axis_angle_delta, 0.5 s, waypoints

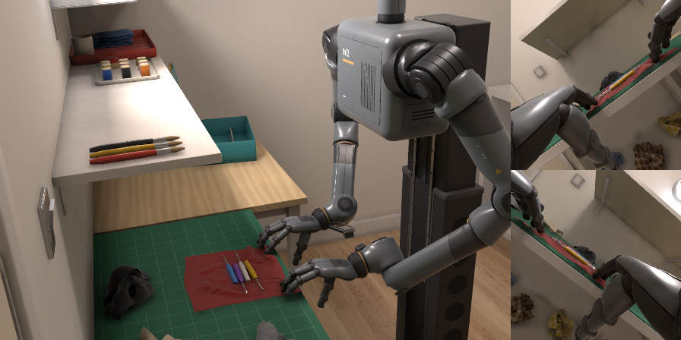R 310 -101 767, 61 2 -79, 79 2 62, 93, tips 16 -11 122, 28 92 127, 6 105 125, -18 105 121. L 319 96 764, 61 -7 -79, -78 7 -62, 96, tips 17 11 122, 29 -102 125, 6 -105 125, -18 -105 121. Base. Camera 731 1207 1581, -25 -89 -38, -95 29 -6

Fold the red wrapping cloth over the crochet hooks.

right position: 2.4 -0.1 -0.4; rotation: -0.25 0.92 -0.31 0.5; gripper: 9.5; thumb: 0.0 0.0 0.0; index: 0.0 0.3 0.0; middle: 0.0 0.0 0.0; ring: 0.0 0.0 0.0
left position: 2.2 -0.1 -0.1; gripper: 9.6; thumb: 0.0 0.0 0.0; index: 0.0 -0.1 -0.1; middle: 0.0 0.0 0.0; ring: 0.0 0.0 0.0
base: 0.0 0.0 0.0
